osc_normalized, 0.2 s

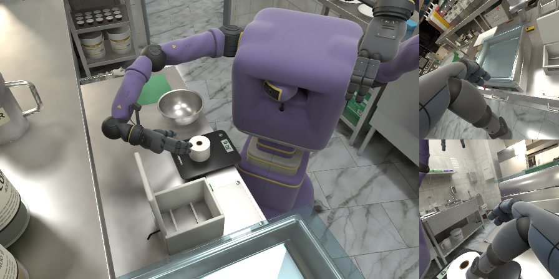R 558 -246 133, -63 63 -45, 58 77 26, 83, tips 17 -11 104, 26 92 107, 7 92 107. L 544 162 457, 0 0 -100, -100 0 0, 83, tips 17 11 104, 26 -92 107, 7 -92 107. Camera 1113 85 798, -64 -27 -72, -39 92 0

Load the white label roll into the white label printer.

[-0.089, 0.003, -0.113, 0.016, 0.162, 0.167, -1.00, 0.000, 0.000, 0.000, 0.000, 0.000, 0.000, 0.000, 0.000, 0.000, 0.000, 0.000, 0.000, 0.000, 0.000, 0.000, -1.00, 0.000, 0.000, 0.000, 0.000, 0.000, 0.000, 0.000, 0.000, 0.000]
